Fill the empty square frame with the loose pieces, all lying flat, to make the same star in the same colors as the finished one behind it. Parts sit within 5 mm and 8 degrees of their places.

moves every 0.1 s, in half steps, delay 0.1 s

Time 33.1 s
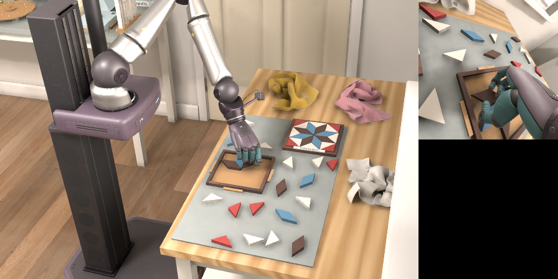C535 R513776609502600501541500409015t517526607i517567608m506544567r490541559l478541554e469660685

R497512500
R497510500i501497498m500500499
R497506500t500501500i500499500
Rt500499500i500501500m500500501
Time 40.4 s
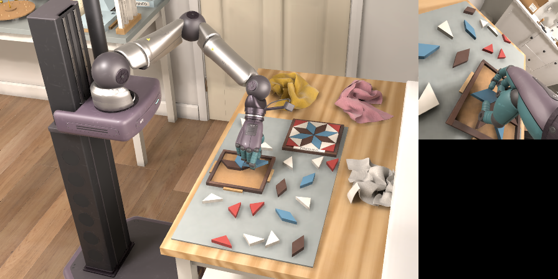C535 R517774600500600500468500405015t517526606i518567608m506544566r490541560l479540554e472698696

R499500498500502500500
hold
hold
R496504498500498497500
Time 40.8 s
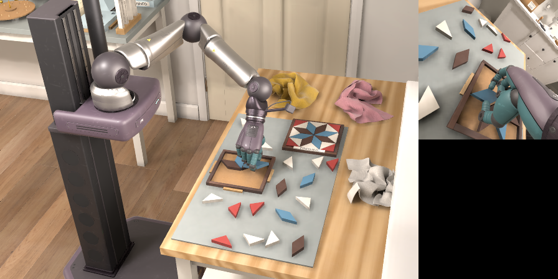C535 R517774600500600500467500406015t517526606i518567608m506544566r490541560l479540554e472699696

R496510498498498494500
R496512501
R497508502
R496504505
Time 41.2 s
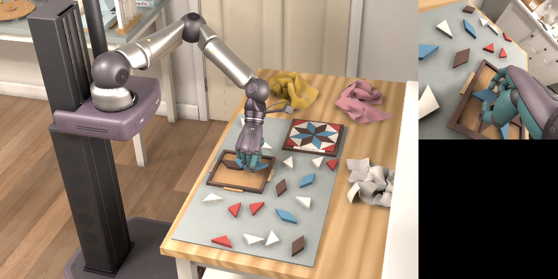C535 R517776600503600499467500405015t517526606i518567608m506544566r490541560l479540554e471699697

R495502506
R496506505
R497512502
R497514500
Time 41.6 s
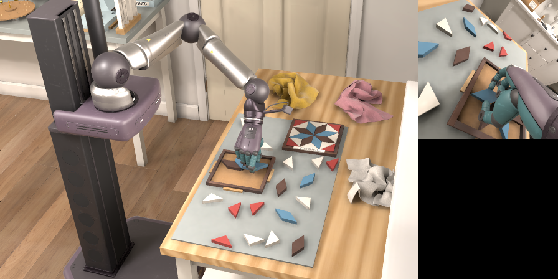C535 R516777601503600499467500405015t517526606i518567608m506544566r490541560l479540554e471700697

R497510500t500501500r500501499
Ri500499500
Rt500499500i500501500r500499500
R499500498t500497500i500504500r500499501
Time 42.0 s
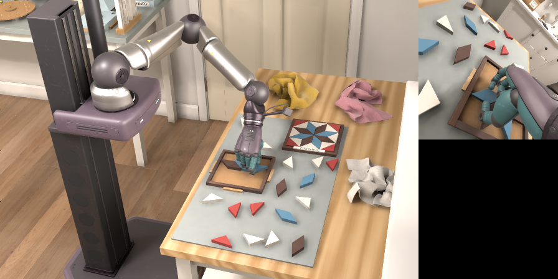C535 R516778601503600499467500405015t517526607i518567608m506544566r490541559l479540554e471700697

Rt499495501i499505500
Rt499497500m500500501l500500501
Rm500499504r500500502l500500502
Rm500500505r500499503
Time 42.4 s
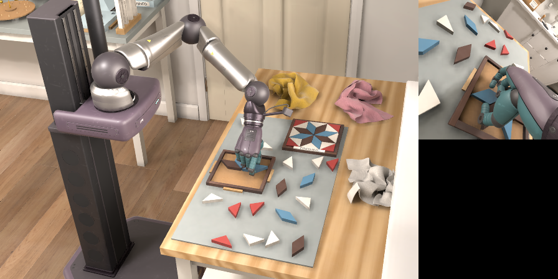C535 R516778601503600499467500405022t517522607i517572608m506544568r490540561l478540555e471701697

Rm500500505r500499503l500500502
Rm500500504r500500502
Rr500500502l500500502
Rm500500502r500500502
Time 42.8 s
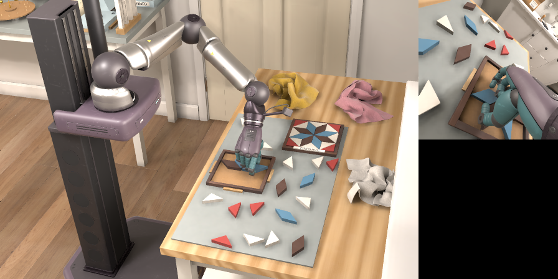C535 R516778601503600499467500405021t516522607i517572608m506544574r490540565l478540558e471701697

Rm500500501
Rr500501501l501499502
hold
R497490500501500502500
R497476500502500503500
R502466486503496505500
R506466464502488503500
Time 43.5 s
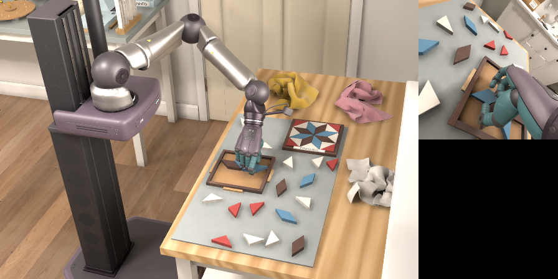C535 R516776601501600499468500405021t516522607i517572608m506544574r490540566l479539560e471698697

R514472434501478502500e533478464
R520476407500468500500
R525478389500462500500
R528482380500460500500
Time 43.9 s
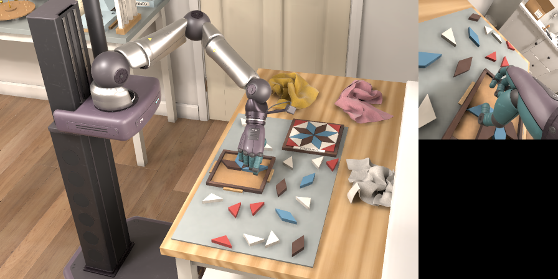C535 R519771590500600501481500402021t516522607i517572608m506544574r490540566l479539560e479693688

R528486377499460498500e559452400
R527490376499460498500
R527492376499460498500
R527494376499460498500
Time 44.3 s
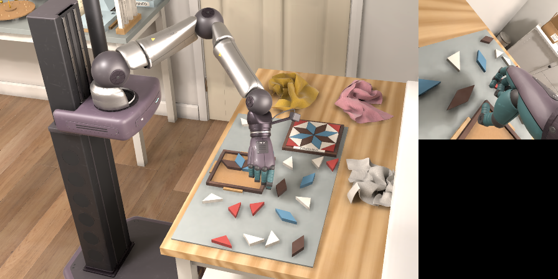C535 R525769570500600501504501400021t516522607i517572608m506544574r490540566l479539560e489684669

R528498377499460498500
R528500377499458498500e520442341
R528504377499458498500
R530506376499460498500
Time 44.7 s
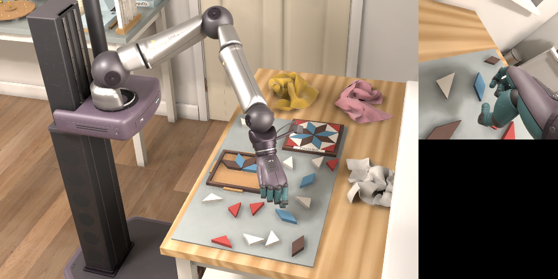C535 R530770549499600501528501404021t516522607i517572608m506544574r490540566l479539560e494674643

R530510376499460498500
R530512376500460497500
R526514388500462497500
R521516409500468497500e475518378
